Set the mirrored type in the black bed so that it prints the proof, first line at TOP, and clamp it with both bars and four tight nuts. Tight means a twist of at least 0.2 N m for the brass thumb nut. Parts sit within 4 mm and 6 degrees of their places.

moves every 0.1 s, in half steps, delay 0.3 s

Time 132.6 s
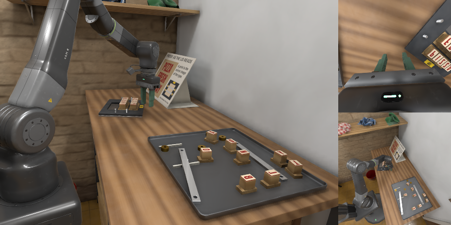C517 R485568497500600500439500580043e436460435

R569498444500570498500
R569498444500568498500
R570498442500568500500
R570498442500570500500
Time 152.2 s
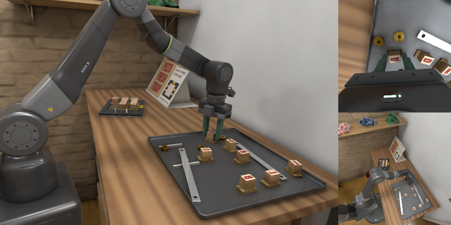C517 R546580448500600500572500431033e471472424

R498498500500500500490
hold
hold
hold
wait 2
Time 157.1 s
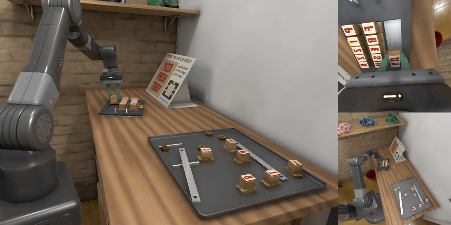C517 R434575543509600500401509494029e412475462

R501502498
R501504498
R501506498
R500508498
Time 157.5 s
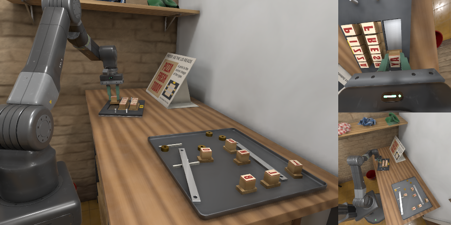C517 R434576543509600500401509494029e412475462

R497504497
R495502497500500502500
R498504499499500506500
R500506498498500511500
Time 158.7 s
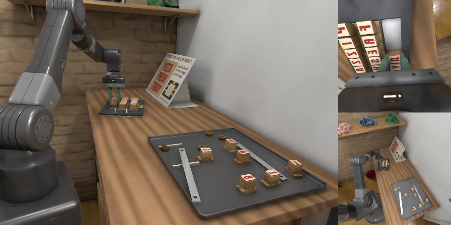C517 R434579544500600500400500494029e414477464

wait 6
R500498498500500500511
hold
hold
hold
hold
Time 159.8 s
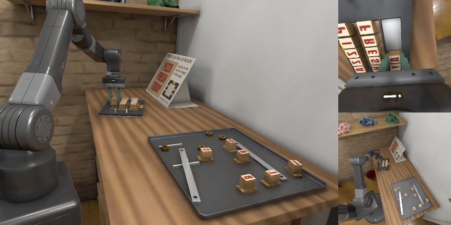C517 R434579544500600499400500494029e414477464

R500484498
R500460498
R514446482502506500500
R540448460502514500503
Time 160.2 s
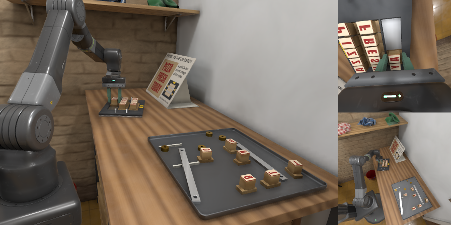C517 R434578544500600499400500494040e414477464

R560464442500530500500
R569482436500548500500
R569496436500560500500
R565498437500564500500
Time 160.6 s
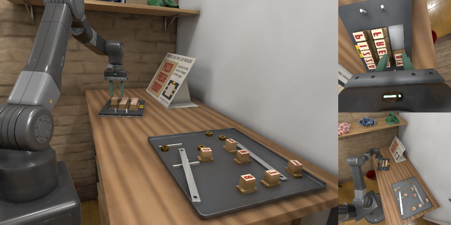C517 R442568537500600500400500506040e417470456

R562498440500566500500
R560498442500566500500
R560498442500566500500
R560498442500566500500
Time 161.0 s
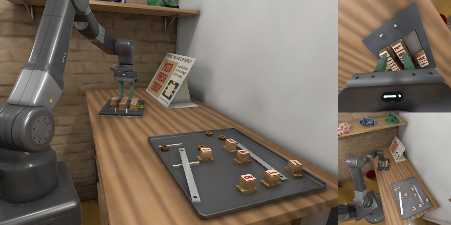C517 R456568524500600500413500550043e423465449

R560498442500568500500
R560498442500568500500
R560498442498566499500
R560498442498566499500
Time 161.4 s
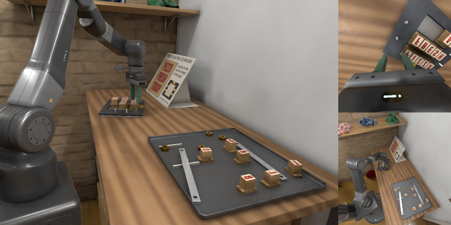C517 R469568512500600500448499585043e429462443

R560498440500566500500
R560498442500566500500
R560498442500566500500
R560500442500566498500
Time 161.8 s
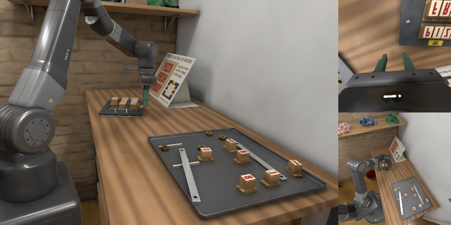C517 R482568500500600500495500600043e434461438

R560498442500566498500
R560498442500566500500
R560498442500566500500
R560498442500566498500
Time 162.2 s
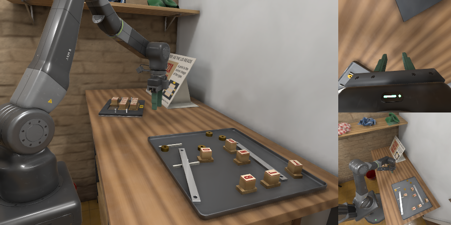C517 R497568487500600500549500587043e440460433

R558498443500566498500
R558498443500566500500
R560498442500568500500
R560498442500568498500
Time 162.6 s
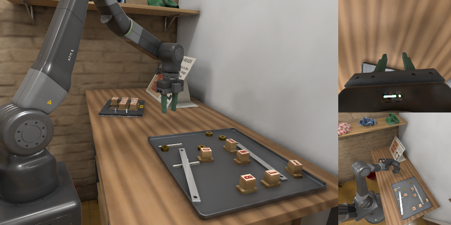C517 R509568477500600500581500559043e446460429

R558498443500566498500
R559498445500566500500
R560500442498566500500
R560500442498566499500
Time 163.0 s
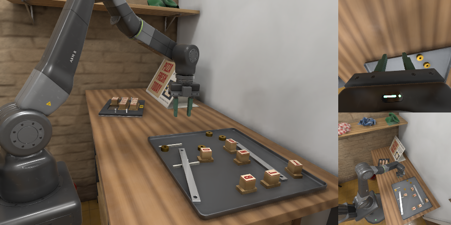C517 R523567463500600500600500506043e452461425

R558500443500566498500
R559498445500566500500
R560498442500566500500
R562498442500566498500
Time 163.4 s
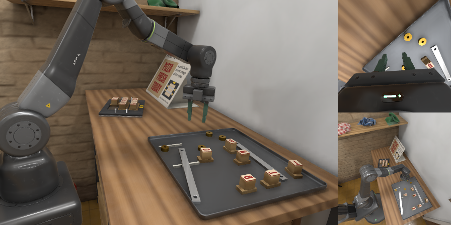C517 R535568453500600500593500463043e460464422

R566498439500560498500
R569498436500548500500
R562500442500532500500
R545500456500516498500
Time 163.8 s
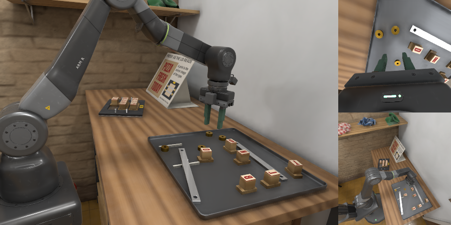C517 R549567440500600500566500425043e468468418

R525498474
hold
hold
R499498502500500500500
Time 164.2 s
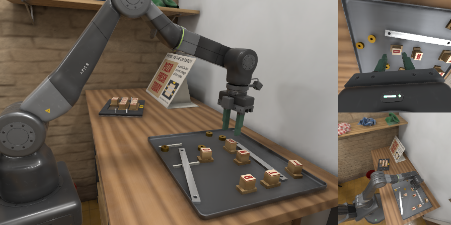C517 R559568430500600500553500415043e475472415

R498498500
hold
R496508501
R496526501
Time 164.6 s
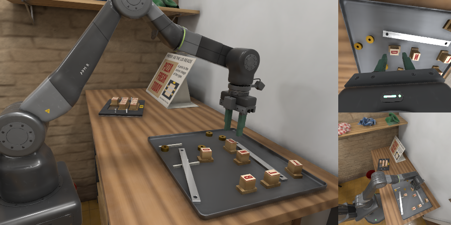C517 R559568430500600500553500415043e476472415

R496538501
R498542499
R498538499
R498530500
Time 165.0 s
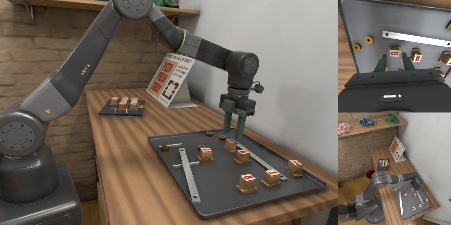C517 R559574431500600500553500415043e477473415

R498518500
hold
R498500499
R496498499500500498460
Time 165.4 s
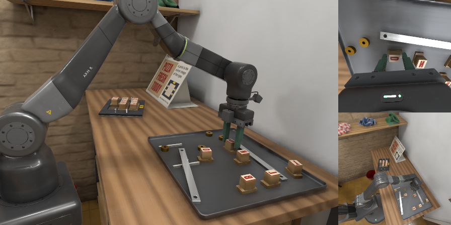C517 R559579431500600500553500415043e479476416

R498498500500500500460
R498498500500500500460
R498498500500500500461
hold
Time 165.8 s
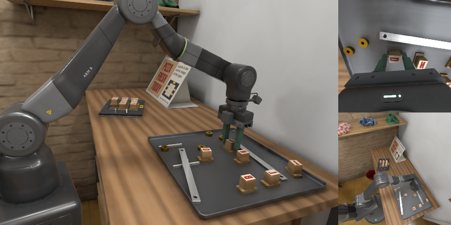C517 R559579431500600500553500415039e479475416

hold
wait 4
R498472499
R494446501
R479430517500494500500
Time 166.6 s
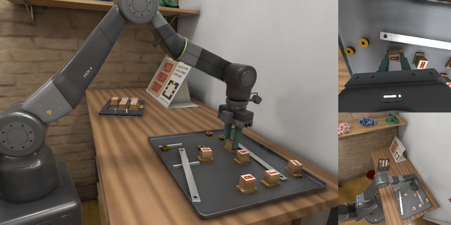C517 R559579431500600500553500415029e479475416

R457434535500486500500
R436456552500466498500
R424482561500446498500
R427498563500436500500
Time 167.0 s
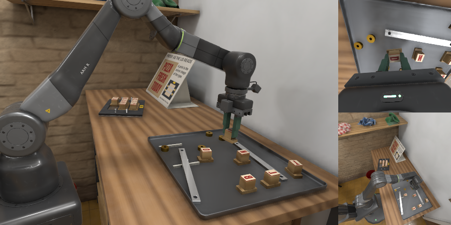C517 R555567434500600500557500418029e472470416

R431500558500432500500
R434498553500430500500
R434498553500430498500
R436498552500432498500
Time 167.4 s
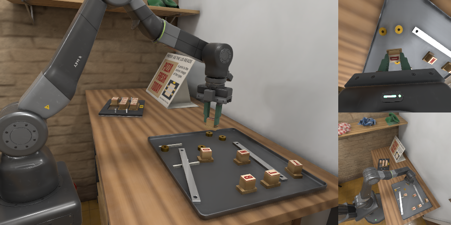C517 R540565447501600500587499451029e461464420

R434498553498432500500
R434498553498432500500
R435500555500430498500
R436498552500430498500
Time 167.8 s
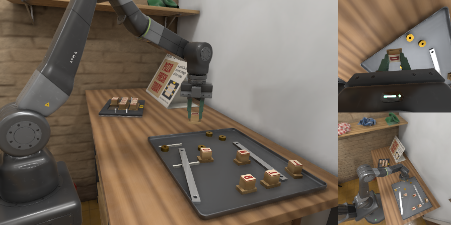C517 R526565458502600500600498500029e453461422

R436498552498432500500
R436498552498432500500
R434500553498430500500
R434498553500430498500
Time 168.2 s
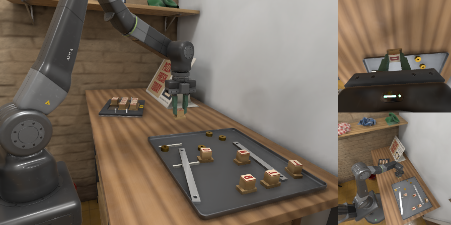C517 R513565470503600500587497550029e445459425

R436498552498432499500
R436498550498432499500
R436500552498430500500
R436498552498430500500
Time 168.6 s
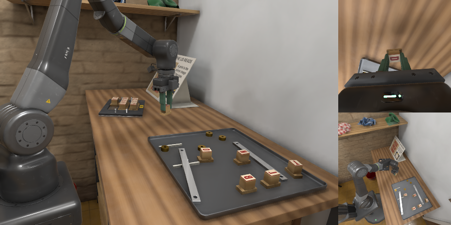C517 R497565483505600500545498589029e438458428

R436498552498432499500
R436498550498432499500
R436500550496432499500
R436500552496430499500
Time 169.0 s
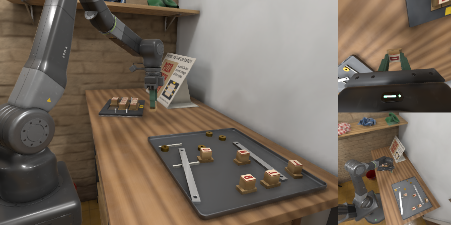C517 R484565495506600500495500600029e433458432

R434500553496430499500
R436498552496432499500
R436498550496432499500
R436498550496430499500
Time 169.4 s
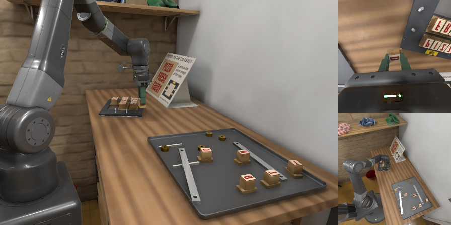C517 R472565505507600500451504587029e427459437

R436498552496430499500
R438498552496432501500
R436498552496432501500
R431498556496434499500
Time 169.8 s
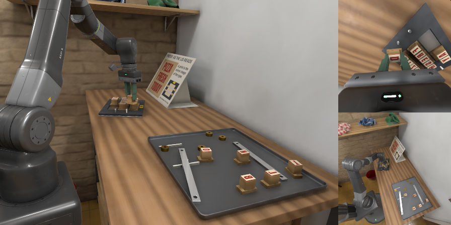C517 R458565517508600500415507552029e422461443

R426502561496440499500
R428518558498456499500
R438536550500476500500
R462544530500490500500
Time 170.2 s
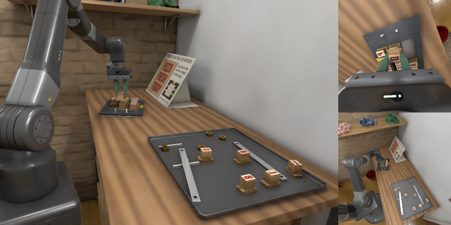C517 R441566531509600500400509502029e416465450

R486542510
R500526498
hold
hold
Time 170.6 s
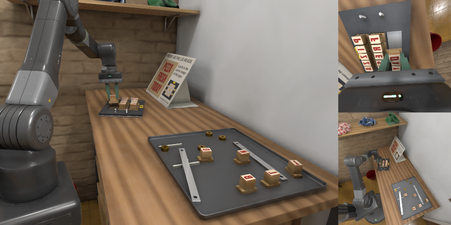C517 R435574537509600500401509494029e412471457

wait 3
R501498496
hold
hold
R501498498
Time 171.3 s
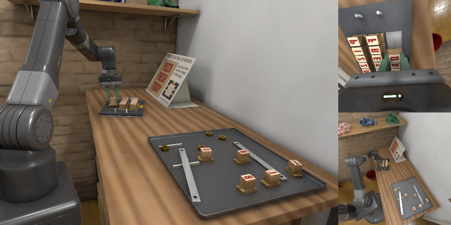C517 R435575536509600500401509494029e412471458

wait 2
R499502502
R498504507
R499506506500502500500
R500506500
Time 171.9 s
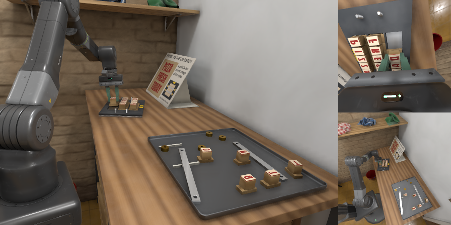C517 R435575536509600500401509494029e412471458

hold
R495500497500500502500
R496504499499500506500
R500506498500500510500
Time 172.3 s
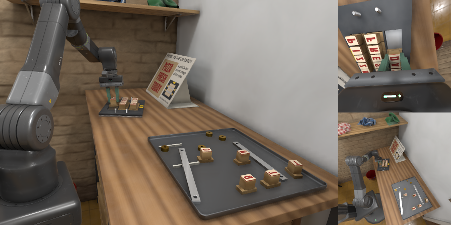C517 R435577537509600500401509495029e412472459

R502508500501500512500
R500506500500500510500
R500504500499500506500
hold
